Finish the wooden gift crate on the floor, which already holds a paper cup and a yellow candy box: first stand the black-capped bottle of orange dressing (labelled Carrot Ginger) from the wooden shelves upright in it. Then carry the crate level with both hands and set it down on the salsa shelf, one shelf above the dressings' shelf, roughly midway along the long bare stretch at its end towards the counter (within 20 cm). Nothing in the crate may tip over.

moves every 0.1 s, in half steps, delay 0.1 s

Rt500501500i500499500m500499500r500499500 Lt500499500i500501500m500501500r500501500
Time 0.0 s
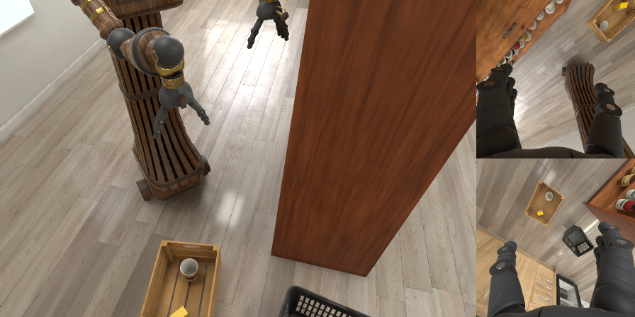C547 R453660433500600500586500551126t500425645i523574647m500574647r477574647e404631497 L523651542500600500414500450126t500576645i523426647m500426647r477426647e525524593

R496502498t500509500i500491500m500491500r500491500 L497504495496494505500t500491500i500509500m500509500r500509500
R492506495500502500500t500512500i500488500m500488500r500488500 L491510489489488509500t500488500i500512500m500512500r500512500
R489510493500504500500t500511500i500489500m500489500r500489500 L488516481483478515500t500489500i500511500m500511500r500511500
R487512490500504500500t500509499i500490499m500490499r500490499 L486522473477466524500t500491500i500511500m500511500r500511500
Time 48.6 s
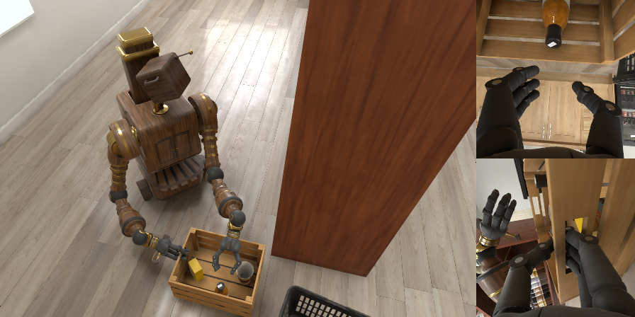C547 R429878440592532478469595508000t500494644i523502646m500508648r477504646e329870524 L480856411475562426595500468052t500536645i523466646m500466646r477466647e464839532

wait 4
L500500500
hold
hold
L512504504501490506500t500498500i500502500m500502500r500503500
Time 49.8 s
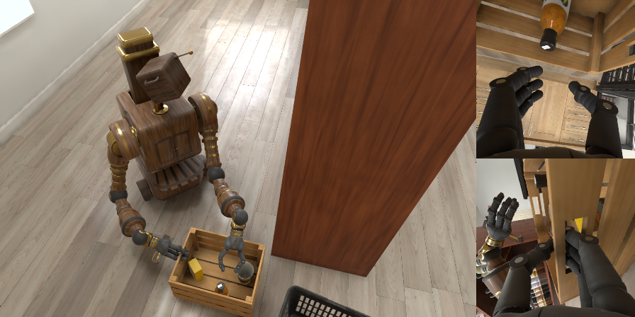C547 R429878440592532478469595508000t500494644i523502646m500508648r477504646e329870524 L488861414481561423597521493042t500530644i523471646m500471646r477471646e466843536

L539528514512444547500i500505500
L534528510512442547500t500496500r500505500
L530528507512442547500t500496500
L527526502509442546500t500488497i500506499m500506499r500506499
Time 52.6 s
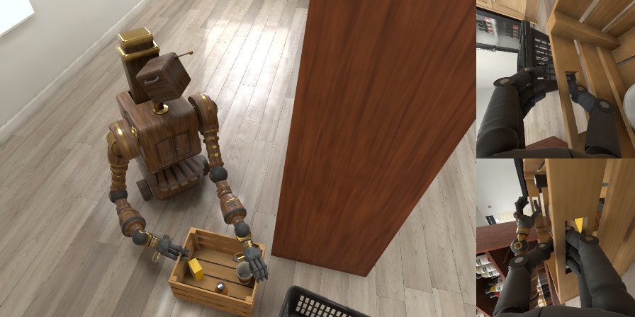C547 R429878440592532478469595508000t500494644i523502646m500508648r477504646e329870524 L520877407534541415469590531031t500525644i523477646m500477646r477477646e469843537

L501498497
hold
hold
L500500500t500497500i500503500m500504500r500504500
R500498500 Lt500496500i500504500
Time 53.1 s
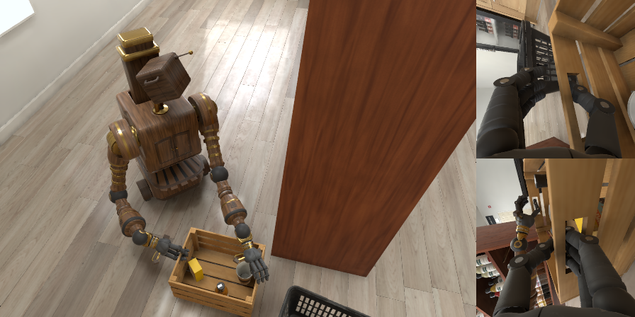C547 R429878440592532478469595508000t500494644i523502646m500508648r477504646e329870524 L520877407534541415469590531031t500525644i523477646m500477646r477477646e470841535

R500496500 L500502500m500504500r500504500
Lt500496500i500504500m500504500r500504500
L498502501t500496500i500504500m500504500r500504500
R500498500 Li500504500m500504500r500504500
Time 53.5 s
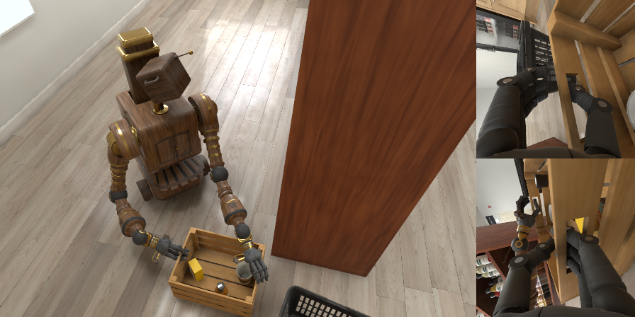C547 R429878440592532478469595508000t500494644i523502646m500508648r477504646e329870524 L520877407534541415469590531021t500521644i523482646m500482646r477482646e470841535

R500496500 L498502501t500496500
Lt500498500i500501500m500501500r500501500
Ri500499500 L500502500t500493498i500503499m500503499r500503499
R498498501 Lt500499500i500501500m500501500r500501500
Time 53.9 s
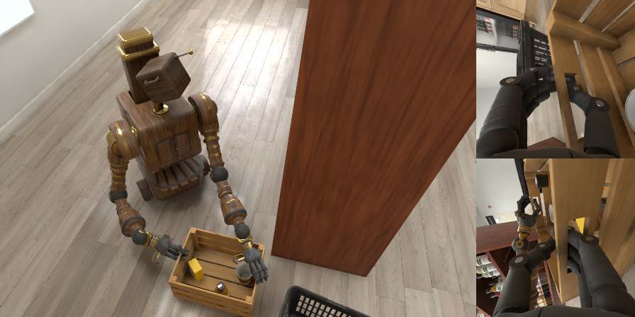C547 R429878440592532478469595508000t500494644i523503646m500508648r477504646e329870524 L520878407534541415469590531016t500518644i523484646m500484646r477484646e470841535

Lt500495498i500503499m500503499r500503499
R500498500 Lt500502501i500499501m500499501r500499501
Lt500498500i500501500m500501500r500501500
hold
hold
Lt500499500
R500496500
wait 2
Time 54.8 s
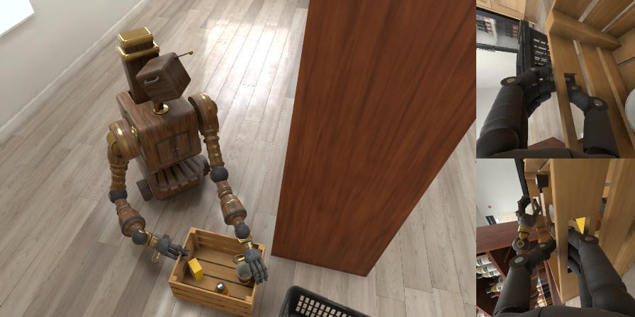C547 R429877440592532478469595508000t500494644i523503647m500508648r477504646e329870524 L520878407534541415469590531011t500515644i523485646m500486646r477486646e470841535

R500492500497500502500 L500494500t500500501
R500486500492500502500 L500488500t500501500
R501480502488500503500 L500482500
R501474502486500504500 L500476500t500501500i500499500m500498500r500499500
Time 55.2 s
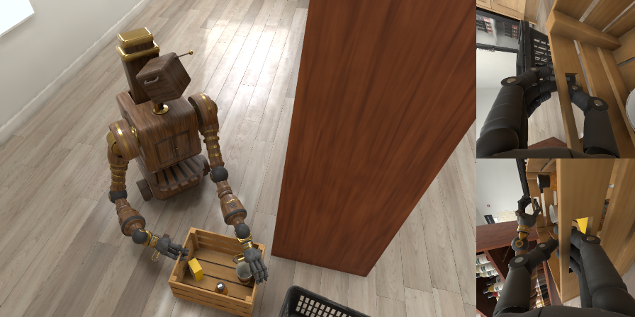C547 R429876440591533476467594503000t500494644i523509649m500508648r477507647e329870524 L520877407534541415469590531014t500518645i523485646m500486646r477486646e470842536

R501468502486500504500 L500472500
R498470501489500502500t500506498i500488496m500492497r500494498 L500472500t500496500
R498482501494500501500t500514493i500483493m500488495r500490496 Lt500492498
Rt500519489i500479491m500485493r500488494 Lt500489497
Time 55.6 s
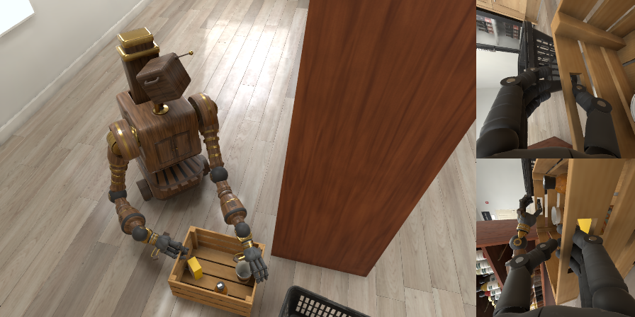C547 R429873440591532474466594497000t500496643i523511649m500509648r477504646e328870524 L520875407534541415469590531023t500526647i523485646m500485646r477485646e469842536

Rt500511494i500483493m500488495r500493497 Lt500487497
R500494500500500500500t500503498i500488496m500491496r500499499 L500494500t500485496
Rt500495501i500494498m500495498r500504502 L500494500500500500500t500484496
R498494501t500495501 Lt500484495
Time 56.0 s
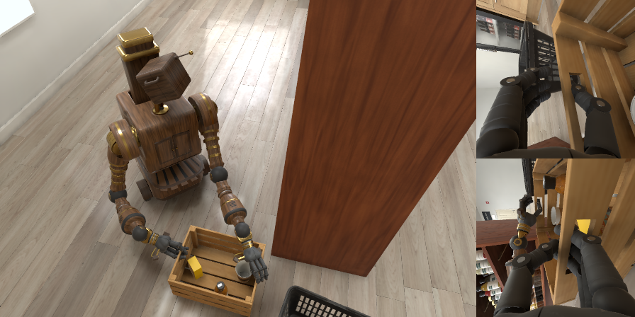C547 R429873440591532474466594498000t500497642i523509648m500510648r477503645e328870524 L520875407534540415469590531020t500522646i523484646m500484646r477485646e470842536

Lt500485495
Ri500490497 Lt500485495
Rt500505497i500486495m500493497r500495498 Lt500485494
Rt500514493i500482493m500488495r500491496
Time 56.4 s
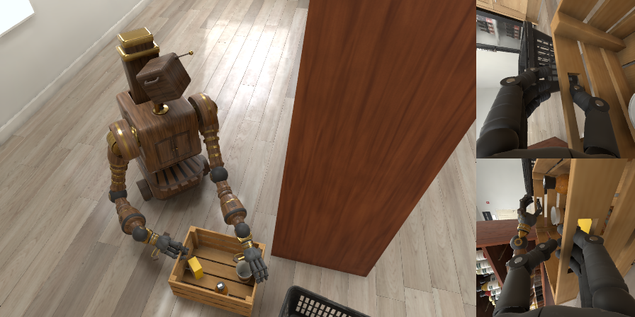C547 R429873440591532475466594498000t500494643i523512649m500509648r477505646e328870525 L520876407534540415469590531017t500519646i523484646m500484646r477485646e470842536

Rt500518489i500478491m500485493r500488494 Lt500485494
R498490501497500502500t500511494i500482493m500488495r500493497 L499486503
R498484501495500503500t500503499i500488496m500492497r500498500 L499480503
R498480504493500504500t500495502i500493498m500495499r500504502 L499474503t500486495
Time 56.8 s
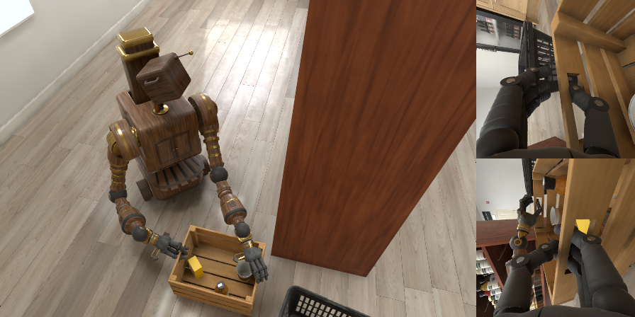C547 R429873440591532474466594497000t500499641i523508648m500510648r477500644e328870525 L520875407534541415469590531015t500517645i523484646m500484646r477485646e469842536

R498478504490500504500t500494502i500494498m500496499r500504502 L498470501
R497480502r500503501 L498474501
R497484502495500503500
Rt500502499i500486496m500495498r500498499
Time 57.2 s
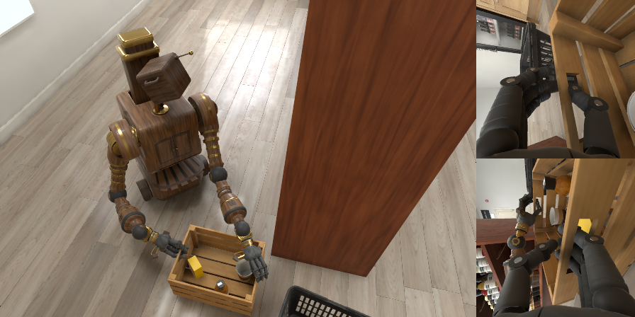C547 R429871440591532473465594493000t500494642i523513649m500509648r477504646e328870525 L520872407534541415469590531014t500516645i523484646m500484646r477485646e469843536

Rt500511495i500482493m500490496r500493497 L501488502
Rt500518490i500477491m500486494r500489495
Rm500486494
Rt500508495i500483493m500490495r500496498
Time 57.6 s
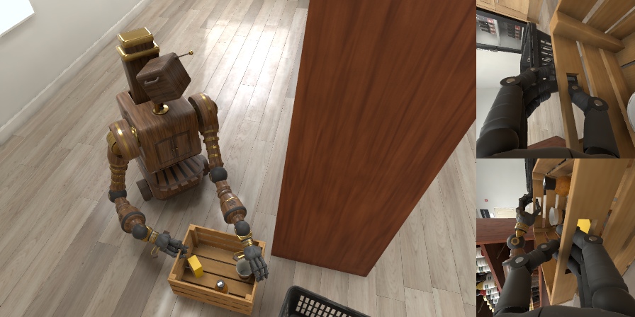C547 R429871440591532473465593493000t500499640i523509648m500509648r477499644e328870525 L520872407534540415469590531014t500516645i523484646m500484646r477485646e469843536

Rt500500499i500489496m500493497r500502501
Rt500493502i500494498m500496499r500507503 Lt500488496
Rt500493502m500497499
hold
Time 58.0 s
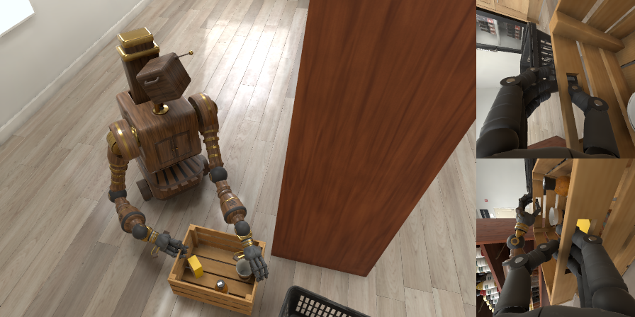C547 R429871440591532473465593493000t500495641i523512649m500509648r477503646e328870525 L520872407534541415469590531014t500516645i523484646m500484646r477485646e469843536

Rt500499501i500488496m500497499r500499500
Rt500509497i500483494m500492497r500495498
R497488499t500517491i500479491m500487494r500490495 L500486500
R497482499t500518490i500478491m500486494r500490495e498490497 L500480500e502492499
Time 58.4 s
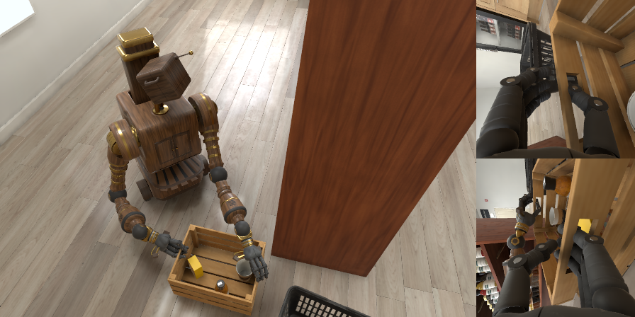C547 R429871440591532473465593493000t500497641i523511649m500508648r477501645e328870525 L520872407534541415469590531015t500517645i523484646m500484646r477485646e469843536

R497476502t500511494i500481492m500489495r500495497e496482498 L498472501e502484499
R497470502t500502499i500487496m500492497r500501501e497476499 L499466503t500488495e500478500
R498464501t500495502i500492498m500495499r500505503e497472499 L501462502e503472501
R498458501t500492503i500494498m500497499r500506503e499466498 L501456502e502466499
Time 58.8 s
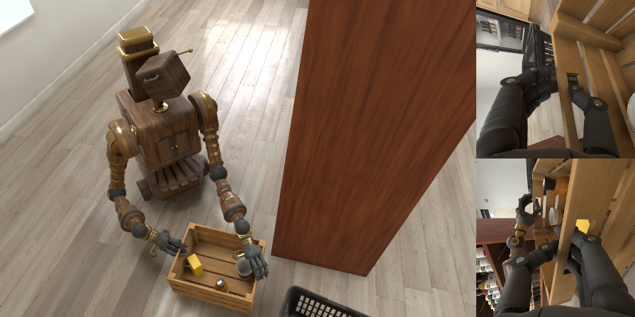C547 R429866440591532473465593493000t500498641i523510649m500510648r477500644e328865525 L520867407534541415469590531014t500517645i523484646m500484646r477485646e469838536

R497452502t500494502e498460497 L500448500e502460499
R497446502e496458498 L498444501e500458500
R497442502t500504498i500485495m500494498r500497499e497456495 L498440501t500489496e500458500
R497442502t500513493i500480492m500489495r500492496e497456495 L501438502e500458500
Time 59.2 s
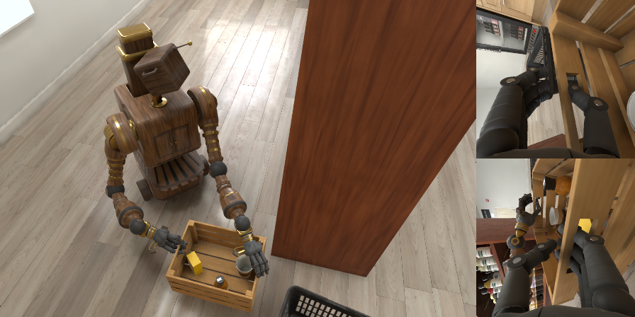C547 R429856440591532473465593493000t500493642i523513649m500509648r477504646e328856524 L520857407534540415469590531014t500516645i523484646m500484646r477485646e469829536

R498446501t500519490i500477491m500486494r500489495e498458497 L501442502e502458499
R498450501t500516491e498458497 L501448502e502458499
R497450502t500509496i500483494m500490496r500497499e496458498 L499448503e502458499
R497450502t500501499i500489496m500492497r500502501e496458498 L498446501t500490496e500458500
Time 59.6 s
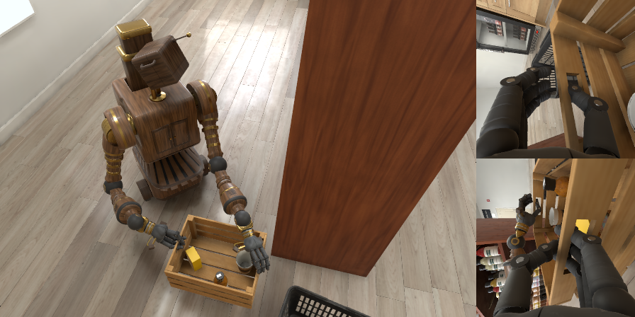C547 R429847440591532473465593493000t500500640i523507648m500510648r477497643e328849524 L520849407534541415469590531014t500516645i523484646m500484646r477485646e469823536

R497452502t500494502i500493498m500496499r500506503e499458498 L498450501e502458499
R497452502t500492502i500494498m500497499r500506502e499458498 L498450501e502458499
R497450502t500494502e498458497 L499448503e502460499
R498450501e498460497 L499446503e502460499
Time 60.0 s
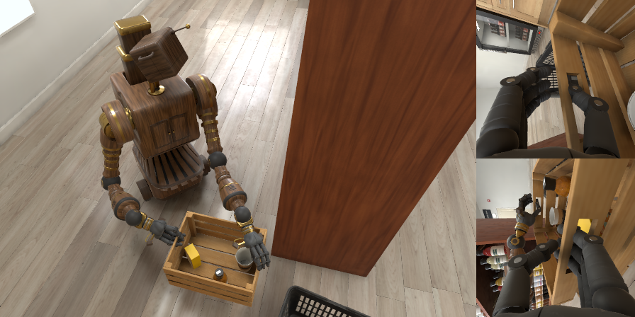C547 R429837440591532473465593493000t500493642i523513650m500509648r477504646e327838524 L520838407534540415469590531015t500517645i523484646m500484646r477485646e469811536

R498448501t500505498i500485494m500494497r500496498e498460497 L499446503e502460499
R498450504t500514493i500480492m500489495r500492496e499460498 L501448502e502460499
R498452504t500519490i500477491m500486494r500490495e499460498 L499450503e502460499
R497454502e499460498 L499450503e502460499
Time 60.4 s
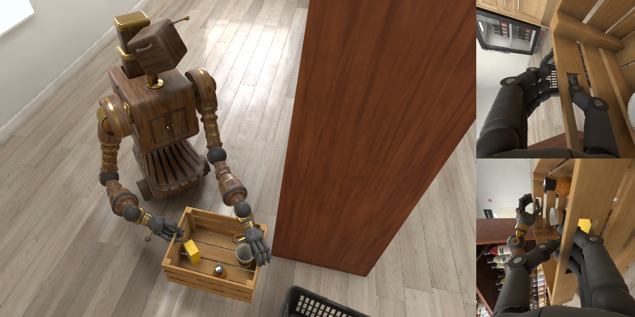C547 R429829440591532473465593493000t500496641i523511648m500508647r477501644e327831524 L520830407534540415469590531015t500517645i523484646m500484646r477485646e469805536

R497452502t500508496i500484494m500490496r500497499e496460498 L499450503e502460499
R497452502t500501499i500489496m500493497r500502501e498460497 L498450501e502460499
R497452502t500494502i500493498m500496499r500506503e499460498 L498450501e502460499
R497452502t500493503i500494498m500497499r500506503e499460498 L499450503t500488496e502460499
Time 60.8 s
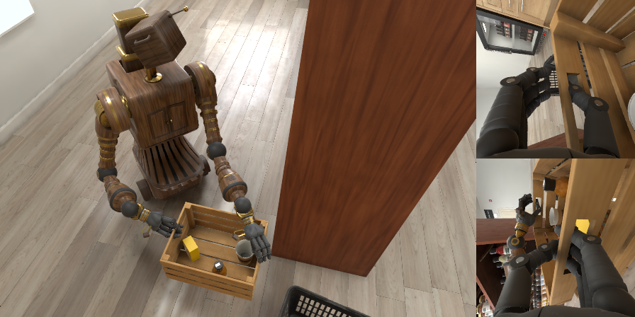C547 R429820440591532473465593493000t500497641i523510649m500509648r477500644e327820524 L520821407534541415469590531015t500517645i523484646m500484646r477485646e469794536

R498452504e499460498 L499448503e502460499
R498452504e499460498 L499450503e502460499
R497454502t500506497i500484494m500494497r500496498e499460498 L499450503e502460499
R497450502t500515492i500479492m500489495r500491496e498458497 L499446503e502460499
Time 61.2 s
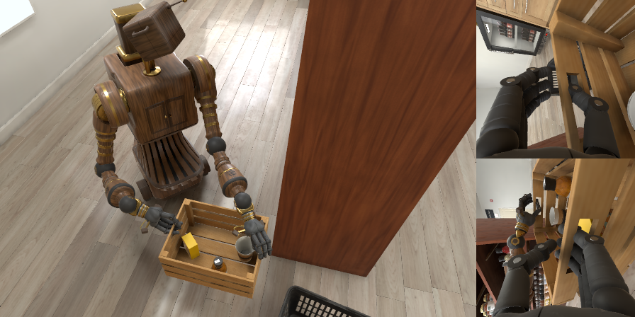C547 R429812440591532473465593493000t500493643i523513650m500509648r477504646e327814524 L520813407534540415469590531015t500517645i523484646m500484646r477485646e469787536

R497450502t500518489i500477490m500487494r500490495e498458497 L499446503e502458499
R497448502t500513493i500480492m500489496r500493497e498458497 L499446503e502458499
R498452504t500504498i500486495m500492497r500499500e499458498 L499450503e502458499
R498450504t500497501i500491497m500495498r500504502e499458498 L499450503t500488495e502458499
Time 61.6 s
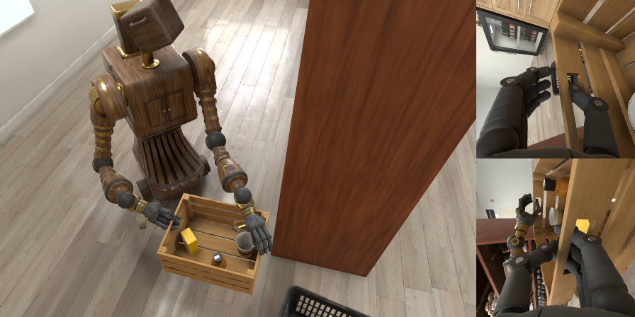C547 R429803440591532473465593493000t500499640i523507647m500510647r477498643e327805524 L520804407534540415469590531015t500517645i523484646m500484646r477485646e469778536

R498450504t500493503i500494499m500498500r500506503e496458498 L499448503e502458499
R497450502t500494502e496458498 L498446504e500460500
R497450502i500490497e496458498 L498446504e500460500
R495448503t500502499i500486495m500495498r500498499e496458498 L499448503e502458499
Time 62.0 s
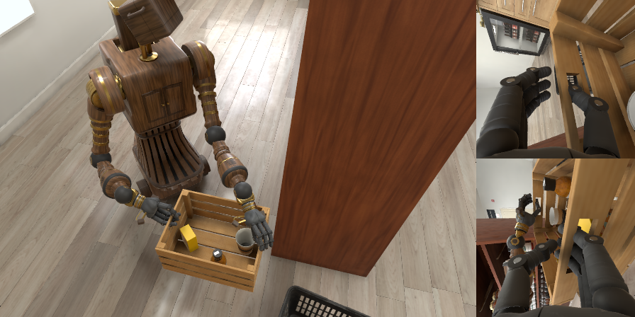C547 R429794440591532473465593493000t500493642i523513650m500510648r477504646e328796524 L520795407534540415469590531015t500517645i523484646m500484646r477485646e469769536

R498452504t500512495i500481493m500490496r500493497e499458498 L499450503e502458499
R498450504t500519490i500477490m500486493r500489495e499458498 L499446503e502458499
R498450504m500487494e498458497 L499448503e502458499
R495450503t500509495i500482493m500490496r500496498e498458497 L498448504e500460500
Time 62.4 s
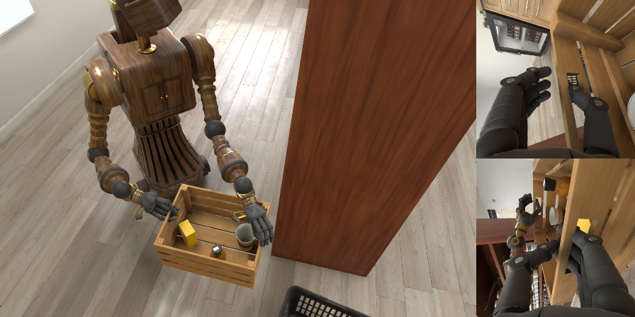C547 R429784440591532473465593493000t500499640i523507647m500509648r477498643e328784524 L520785407534540415469590531015t500517645i523484646m500484646r477485646e469758536

R495452503t500501499i500489496m500492497r500502501e496458498 L498448504e500460500
R498452504t500494502i500493498m500496498r500506502e499458498 L498448504e500460500
R498454504t500493502i500494498m500497499r500506502e500460500 L499450503e502458499
R498458504t500494502e498460501 L499456503t500489496e503460501
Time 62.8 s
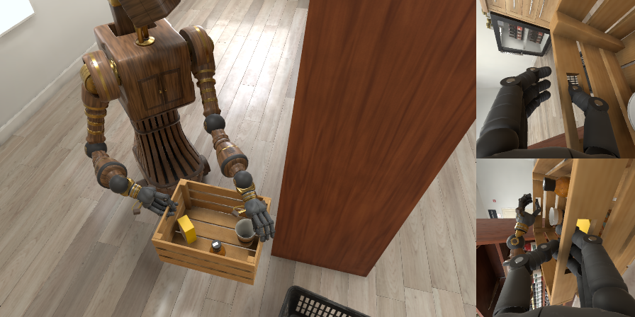C547 R429776440591532473465593493000t500496641i523511649m500509647r477502645e327777524 L520777407534540415469590531015t500517645i523484646m500484646r477485646e469751536

R496466505r500501501e498464501 L498464504e503464501
R496472505t500502499i500486495m500495498r500498499e497474499 L499470506e503476501
R497478502t500512495i500481493m500490496r500493497e498486497 L499478506e503488501
R497484502t500519490i500477491m500486494r500489495 L499482503
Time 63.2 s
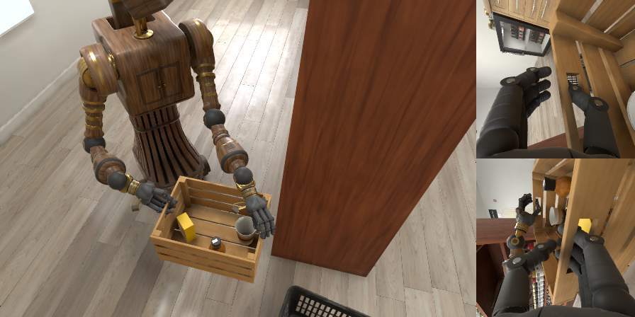C547 R429771440591532473465593493000t500494641i523512649m500508647r477503645e328770525 L520772407534540415469590531015t500517645i523484646m500484646r477485646e469743536

Rt500516492i500479492m500488495r500491496
Rt500507496i500484494m500491496r500497499
Rt500499501i500490497m500494498r500503502
Rt500493503i500494498m500497499r500507503
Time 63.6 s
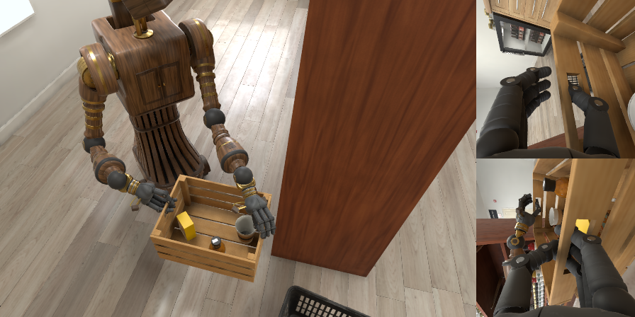C547 R429771440591532473465593493000t500498640i523508648m500510647r477499644e328770525 L520772407534540415469590531015t500517645i523484646m500484646r477485646e469743536

Ri500493498r500505502
Rt500495501
Rt500499500i500487496m500496499r500499500
R496484505t500509496i500482494m500491497r500494498 L499482506
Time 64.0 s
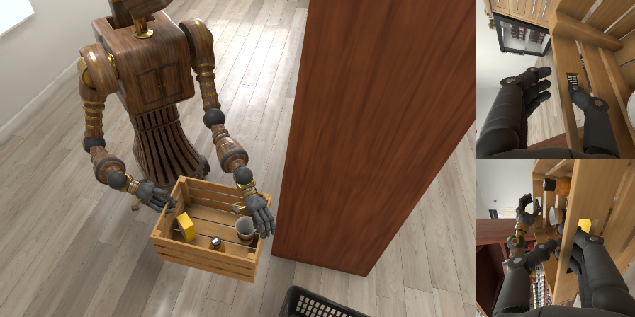C547 R429771440591532473465593493000t500493642i523513650m500509647r477504646e328770525 L520772407534540415469590531015t500517645i523484646m500484646r477485646e469743536

R496478505t500517491i500478491m500487495r500490496e499486498 L498476504t500489497e502488499
R498472504t500518490i500477490m500487494r500490495e499478498 L498468504e502476499
R498466504t500511494i500481492m500489495r500495497e499472498 L498462504e502472499
R496460505t500503498i500488495m500492497r500501500e499468498 L499460506t500488496e502468499
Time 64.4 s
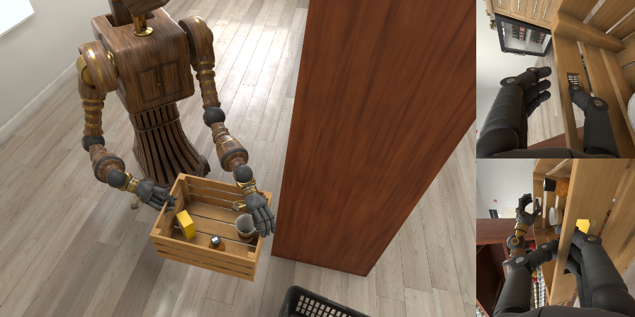C547 R429767440591532473465593493000t500499640i523507647m500510648r477497643e328766525 L520768407534540415469590530015t500518646i523484646m500484646r477485646e469739536

R496454505t500496502i500492498m500495499r500505503e498462497 L499454503e502462499
R498450504t500493503i500494499m500497500r500506503e498460497 L499446503e502460499
R498444504t500494502i500492498m500497499e497458495 L499440506t500488495e500460500
R496438505e496456493 L499434506e500458500
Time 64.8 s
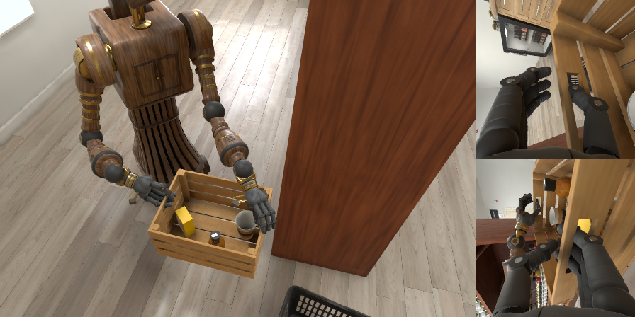C547 R429759440591532473465593493000t500495642i523513650m500509648r477503646e328760525 L520760406534540415469590530016t500518646i523484646m500484646r477485646e469733536

R496442505t500504497i500485494m500494497r500497498e494456494 L498438504e500458500
R495450503t500513493i500480492m500490495r500492496e498458497 L498446504t500488495e502458499
R495454503t500519490i500477491m500487494r500490495e499458498 L498452504e502458499
R496450505t500513493i500481492m500489495r500493497e498458497 L498448504e502458499
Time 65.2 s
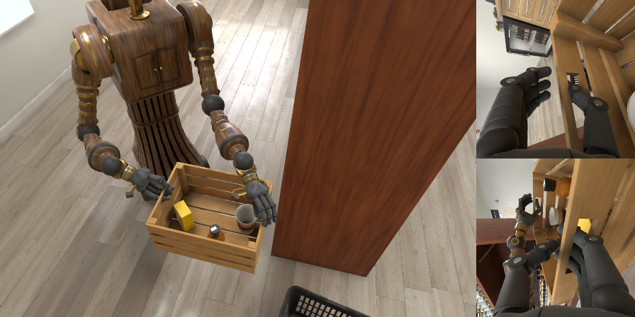C547 R429748440591532473465593493000t500497640i523510648m500508647r477500644e327748524 L520749407534541415469590531015t500517645i523484646m500484646r477485646e469722536

R496450505t500504498i500486495m500493497r500499500e499460498 L499446506e502460499
R496450505t500496502i500491497m500495499r500504502e499460498 L499446506e502460499
R496452505t500493503i500494498m500497499r500506502e499460498 L499452506e502460499
R498450504r500504502e499460498 L498450504e502458499
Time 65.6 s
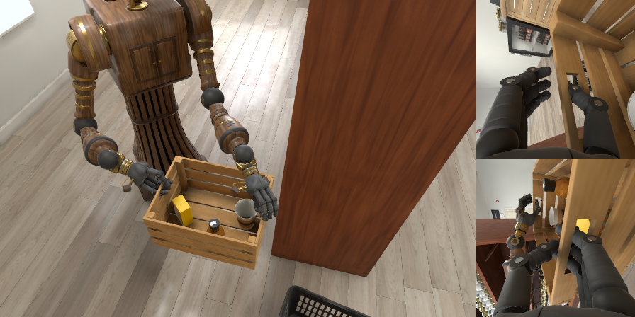C547 R429739440591532473465593493000t500496641i523512649m500509648r477502645e327739524 L520740407534540415469590531014t500516645i523484646m500484646r477485646e469713536

R496452505i500490497m500498499e499458498 L498450504e502458499
R496448505t500502499i500486496m500495499r500498500e498458497 L498444504e502458499
R496450505t500511494i500481493m500490496r500493497e498458497 L499446506e502460499
R496452505t500519490i500477491m500486494r500489495e499460498 L499448506e502460499
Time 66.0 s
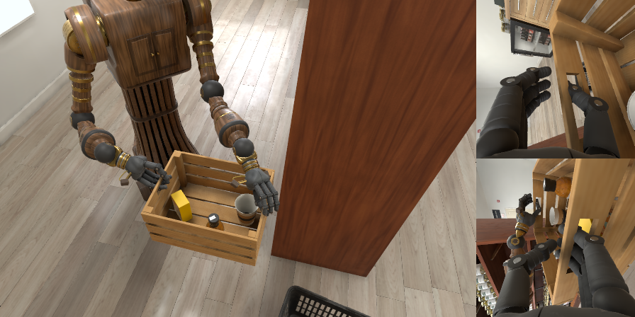C547 R429729440591532473465593493000t500495642i523513649m500508647r477503646e327730524 L520731406534540415469590530014t500517645i523484646m500484646r477485646e469704536

R496454505t500517491i500478491r500490495e499460498 L499452506t500489496e502460499
R496452505t500510494i500482492m500489495r500495497e499460498 L498450504e502460499
R496452505t500502498i500488495m500492496r500501500e499460498 L498448504e502460499
R497452507t500495501i500492497m500495498r500505502e499460498 L497448507e500460500
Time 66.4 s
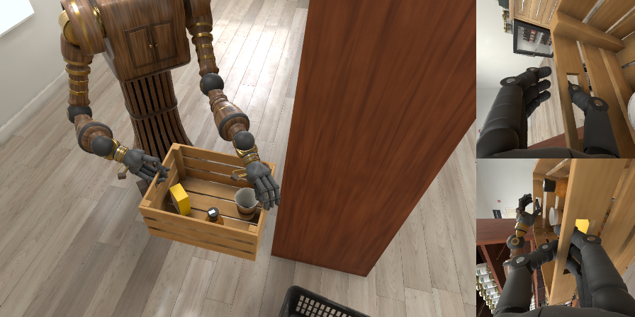C547 R429721440591532473465593493000t500499640i523507647m500510648r477498643e327721524 L520722406534540415469590531014t500517645i523484646m500484646r477485646e469695536

R497448507t500492503i500494499m500497499r500506503e498458497 L497446507e500460500
R496448505r500504502e498458497 L499448506e502458499
R496450505t500496502e498458497 L498448504t500490496e502458499
R496450505t500504499i500485495m500495499r500497499e498458497 L499446506e502460499
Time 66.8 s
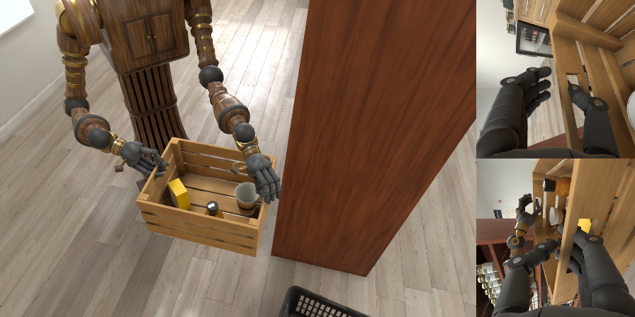C547 R429712440591532473465593493000t500493642i523513650m500509647r477504646e328712524 L520713406534540415469590531014t500517645i523484646m500484646r477485646e469686536

R496450505t500513493i500480492m500490496r500492496e498458497 L497446507e500460500
R496448505t500519490i500477490m500486494r500489495e498458497 L497446507e500458500
R495450508m500487494r500491496e497458499 L496450505e502458499
R495450508t500508496i500483494m500490496r500497499e499458498 L498448504t500489496e502458499
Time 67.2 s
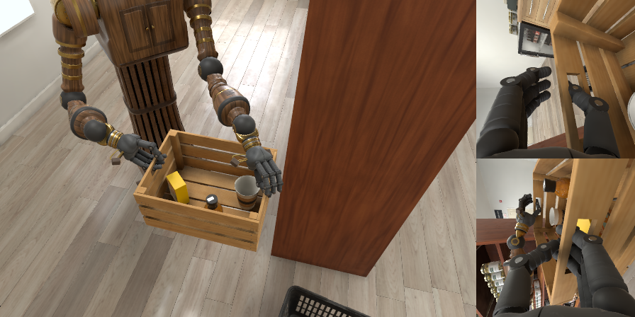C547 R429703440591532473465593493000t500499640i523507647m500509647r477498643e327703524 L520704406534540415469590531015t500517645i523484646m500484646r477485646e469677536

R496450505t500500499i500490496m500493497r500502501e498458497 L497446507e502460499
R496450505t500494502i500494498m500496499r500506503e498458497 L499446506e500460500
R496454505t500493502i500493498m500497499r500506502e499460498 L497452507e502460499
R497452507e499460498 L497450507e502460499
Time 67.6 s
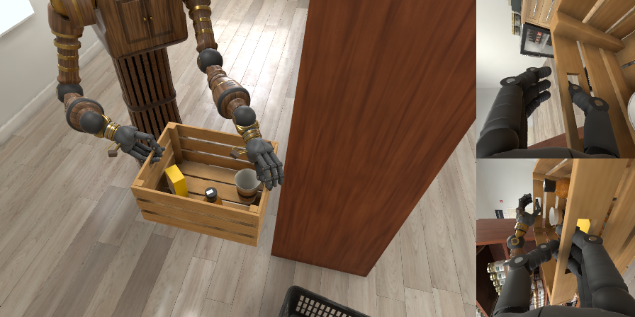C547 R429694440591532473465593493000t500495641i523512649m500509647r477503646e327694524 L520695406534540415469590531015t500517645i523484646m500484646r477485646e469668536

R497450507i500489497r500501500e499458498 L499448506t500488496e502460499
R494450506t500503499i500486495m500495498r500497499e498458497 L499446506e502458499
R494452506t500512495i500481493m500490496r500493497e498458497 L497448507e502460499
R494452506t500519491i500477491m500486494r500489495e498460497 L497448507e500460500
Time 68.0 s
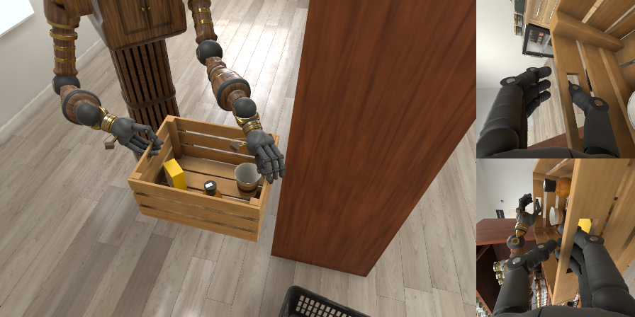C547 R429686440591532473465593493000t500493642i523513649m500509647r477504646e327688524 L520687406534540415469590531015t500517645i523484646m500484646r477485646e469661536

R497452507t500516492i500479491r500491496e499460498 L497450507e502460499
R497450507t500507497i500484494m500491497r500497499e499458498 L497448507e502458499
R495450508t500499501i500490497m500494498r500503502e499458498 L497448507t500488495e502458499
R494454506t500492503i500494498m500497499r500506503e499458498 L497452507e502458499
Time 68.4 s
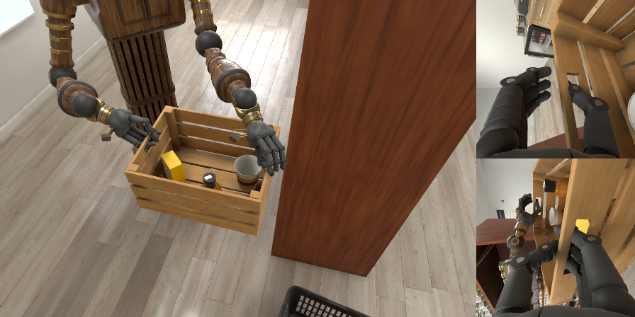C547 R429676440591532473465593493000t500499641i523508648m500510648r477499644e327676524 L520677406534540415469590531015t500517645i523484646m500484646r477485646e469650536

R496462505i500493498r500505502e500460500 L497460507e502460499
R496470505e500470500 L497466507t500488495e502470499
R497476507e499482498 L497474507e502482499
R497482507t500508496i500484494m500492497r500495498 L497482507
